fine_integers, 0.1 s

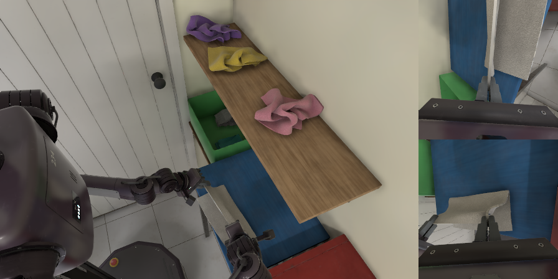R 499 -111 888, 21 47 -86, 9 -88 -46, 3. L 471 114 868, 68 5 -73, -73 -6 -68, 3. Base. Camera 335 -364 1800, 20 58 -79, 93 -38 -5
49933,-11091,88751,-26366,-544,-3126,311,47144,11404,86800,-18419,17002,-6766,286,0,0,0

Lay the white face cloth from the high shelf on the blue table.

48101,-11694,86465,-26086,-525,-3216,32,45276,11713,84717,-18144,16643,-6982,0,-4,-5,-3
